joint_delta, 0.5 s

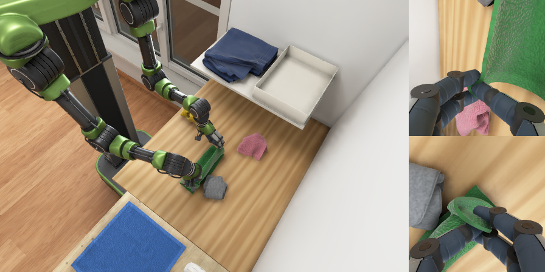R joints -15 16 90 23 -74 145, 591 -40 105, 0 0 -100, -63 -77 0, 0, tips 0 2 142, 12 5 147, -12 -5 143. L joints -6 -2 111 -2 -98 9, 575 191 121, 78 5 -62, -62 -4 -78, 0, tips 0 2 144, 12 -5 147, -12 -3 146. Torso joints 672. Base. Camera 870 -376 1241, -30 43 -85, 77 64 5

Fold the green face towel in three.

R501506480501515493501t500522484i500474485m500483489 L502515479502490498501t500472481i500525485m500523486 B500500500
